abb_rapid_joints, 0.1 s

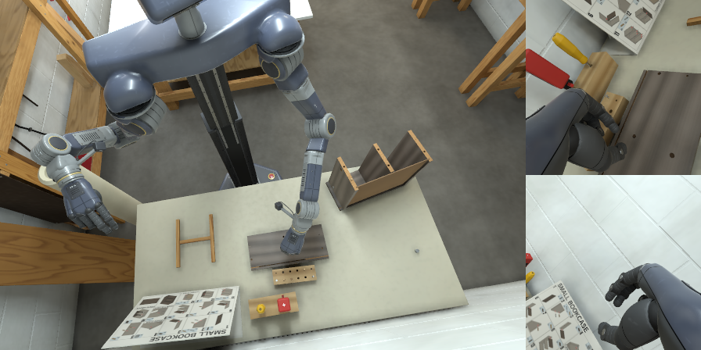R joints -50 -47 127 124 102 -82 -37, 299 -414 1333, 52 0 -86, 82 27 50, 30, tips 15 24 124, 23 69 125, 6 69 126, -10 40 66, -21 39 59. L joints 30 31 -78 59 53 -37 -33, 493 33 888, 0 0 -100, -59 81 0, 7, tips 15 -31 124, 15 -62 125, 7 -43 74, -10 -40 66, -22 -39 60. Torso joints 821. Base. Camera 653 -51 2031, -39 9 -91, 40 91 -8
T_ROB_R: MoveAbsJ [-49.7,-46.6,127.2,124.0,102.0,-81.6,-37.4], vmax, fine, tool0;
T_ROB_R: g_MoveTo 29.7;
T_ROB_R: Set_thumb [15.1,24.5,124.4];
T_ROB_R: Set_index [23.4,69.2,125.4];
T_ROB_R: Set_middle [6.2,69.1,125.5];
T_ROB_R: Set_ring [-9.9,39.8,65.7];
T_ROB_R: Set_little [-21.3,38.8,59.5];
T_ROB_L: MoveAbsJ [29.7,31.3,-77.5,59.2,53.2,-36.6,-33.2], vmax, fine, tool0;
T_ROB_L: g_MoveTo 6.7;
T_ROB_L: Set_thumb [15.2,-31.0,124.4];
T_ROB_L: Set_index [15.4,-62.0,125.5];
T_ROB_L: Set_middle [6.6,-43.3,74.2];
T_ROB_L: Set_ring [-9.9,-40.2,65.8];
T_ROB_L: Set_little [-21.7,-39.3,59.6];
Set_torso [821.1];
Set_base [0.0,0.0,0.0];

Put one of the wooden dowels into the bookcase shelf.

T_ROB_R: MoveAbsJ [-49.2,-46.5,127.4,124.4,102.3,-81.8,-37.4], vmax, fine, tool0;
T_ROB_R: g_MoveTo 30.1;
T_ROB_R: Set_thumb [15.1,24.6,124.4];
T_ROB_R: Set_middle [6.2,69.2,125.5];
T_ROB_R: Set_ring [-9.9,39.9,65.8];
T_ROB_R: Set_little [-21.1,39.0,58.6];
T_ROB_L: MoveAbsJ [30.4,31.0,-77.7,59.7,53.0,-36.8,-33.3], vmax, fine, tool0;
T_ROB_L: g_MoveTo 7.2;
T_ROB_L: Set_thumb [15.0,-31.0,124.3];
T_ROB_L: Set_index [15.0,-61.9,125.6];
T_ROB_L: Set_middle [6.5,-43.1,73.8];
T_ROB_L: Set_ring [-9.9,-40.2,65.9];
T_ROB_L: Set_little [-21.0,-39.3,59.0];
Set_base [46.8,-24.8,3.5];
